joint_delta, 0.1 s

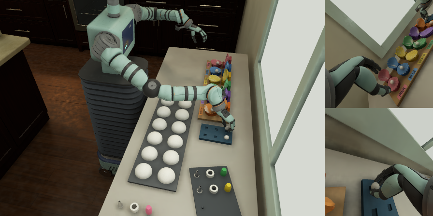R joints 59 32 -36 48 43 -75 88, 688 -318 901, 10 7 -99, 75 -66 3, 18, tips 13 23 104, 18 53 105, 4 53 105. L joints 15 69 -7 129 64 -64 50, 468 287 1051, 34 -9 -94, -90 28 -35, 48, tips 13 -9 105, 18 -70 105, 3 -69 106. Torso joints 301. Base. Camera 567 -1252 1811, -17 73 -66, 98 22 -1

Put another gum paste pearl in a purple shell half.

R504519522567532425500484t500505499i500498500m500497500 L499500500500500500500499t500500500i500500500m500500500 B500500500
